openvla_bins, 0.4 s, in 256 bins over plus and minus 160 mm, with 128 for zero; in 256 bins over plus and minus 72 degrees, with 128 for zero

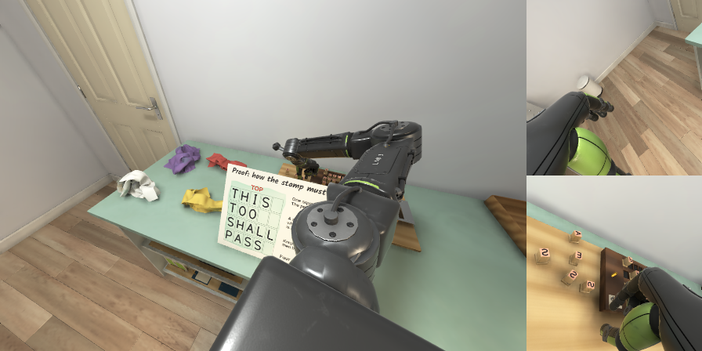R 185 13 799, 7 80 59, 73 -45 52, 10, tips 15 29 124, 15 65 126, 7 43 74, -10 40 66, -21 39 60. L -571 228 103, 0 76 65, 87 32 -38, 96, tips 15 12 123, 21 -106 124, 4 -106 125, -13 -107 122, -28 -104 102. Base. Head -60 40. Camera 616, 0 -76 -65

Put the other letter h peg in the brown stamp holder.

67 138 117 123 148 140 27 128 128 128 128 128 128 128 128 128 128 128 128 128 128 128 128 128 128 128 128 128 255 128 128 128 128 128 128 128 128 128 128 128 128 128 128 128 128 128 128 128 128
